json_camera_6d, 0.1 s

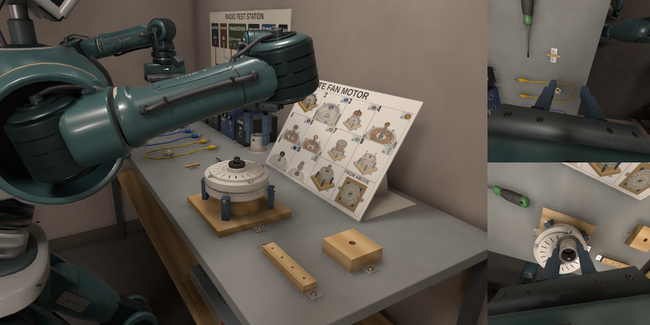R 32 -55 859, 1 93 37, 87 17 -46, 31. L -227 -170 1090, -1 93 36, -91 15 -40, 46. Base. Camera 436, 0 -93 -36
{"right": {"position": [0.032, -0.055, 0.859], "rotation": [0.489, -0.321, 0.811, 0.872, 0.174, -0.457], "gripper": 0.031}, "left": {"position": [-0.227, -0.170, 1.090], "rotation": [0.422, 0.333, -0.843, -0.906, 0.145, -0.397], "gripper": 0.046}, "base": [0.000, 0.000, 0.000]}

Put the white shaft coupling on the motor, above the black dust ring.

{"right": {"position": [0.005, -0.062, 0.868], "rotation": [0.428, -0.332, 0.840, 0.904, 0.151, -0.400], "gripper": 0.000}, "left": {"position": [-0.226, -0.170, 1.090], "rotation": [0.422, 0.332, -0.843, -0.906, 0.145, -0.397], "gripper": 0.046}, "base": [0.000, 0.000, 0.000]}
